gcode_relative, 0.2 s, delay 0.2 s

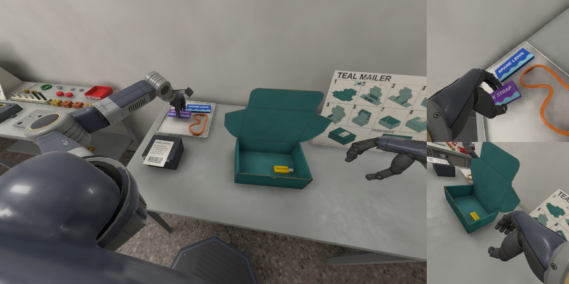R 494 -236 152, -15 23 -96, 61 78 9, 46, tips 15 16 124, 21 77 125, 4 77 125, -12 77 122, -28 80 109. L 568 455 50, 0 0 -100, -95 -33 0, 40, tips 15 -18 125, 23 -72 126, 6 -73 126, -10 -41 58, -21 -40 53. Base. Head 27 49. Camera 103 36 523, 58 29 -76, 45 -89 0

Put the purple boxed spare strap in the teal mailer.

T1 G91 G1 X0.0 Y0.0 Z0.0 A0.0 B0.0 C0.0 S46.3
T2 G91 G1 X-21.0 Y-30.2 Z21.1 A0.0 B0.0 C0.0 S24.9
T2 M100 (ring) -0.9 -0.7 -0.4
